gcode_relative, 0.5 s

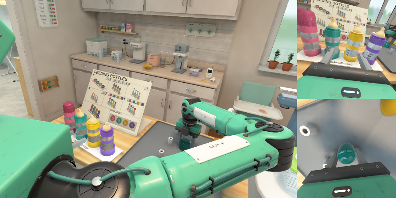R 614 -440 30, 0 0 -100, -41 -91 0, 55. L 481 55 75, 91 -40 -10, -40 -91 -1, 77. Base. Camera -109 -344 585, 90 13 -42, 17 -98 6

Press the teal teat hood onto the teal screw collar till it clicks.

T1 G91 G1 X-3.5 Y37.3 Z59.9 A0.0 B0.2 C0.0 S45.1
